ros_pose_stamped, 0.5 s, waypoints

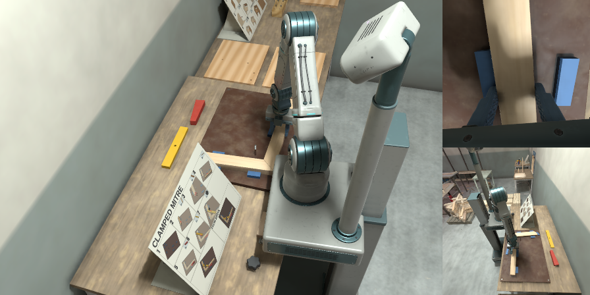R 178 -372 48, -1 -1 -100, -99 12 1, 48. Base. Camera 94 906 1346, 17 -65 -74, -98 -20 -5
pose: {position: {x: 0.1777, y: -0.3716, z: 0.0480}, orientation: {x: 0.662, y: -0.749, z: 0.002, w: 0.007}}
gripper: {position: 0.0482}
base: {forward: 0.0000, left: 0.0000, turn_left: 0.000}

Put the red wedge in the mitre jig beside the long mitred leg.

pose: {position: {x: 0.1800, y: -0.3694, z: 0.0506}, orientation: {x: 0.663, y: -0.749, z: 0.003, w: 0.005}}
gripper: {position: 0.0622}
base: {forward: 0.0002, left: 0.0000, turn_left: 0.001}
